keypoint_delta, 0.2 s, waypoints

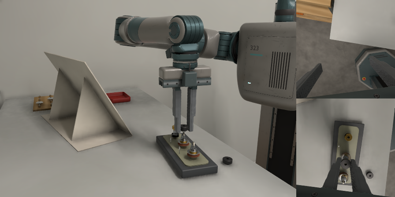R 94 270 701, 0 100 0, 98 0 21, 24. L 403 164 467, 0 100 0, -62 0 78, 128. Base. Camera 361, 0 26 97, 100 1 0

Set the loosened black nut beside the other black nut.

R513489504523500505476500494 L500500500 B500500500
